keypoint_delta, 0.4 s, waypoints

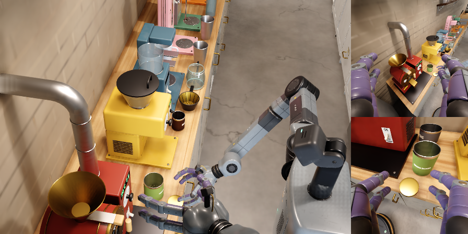R 64 1580 1181, -80 59 -10, -13 0 99, 100, tips 22 -59 176, 22 61 176, -22 61 176, -22 -61 176. L 17 899 653, -54 35 77, 84 18 51, 151, tips 22 88 176, 22 -88 176, -22 -88 176, -22 88 176. Camera 1675, 2 69 72, 100 -2 0

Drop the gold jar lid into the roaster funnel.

R468551493499500510502501491t500504500i500493500m500493500r500507500 L499500500
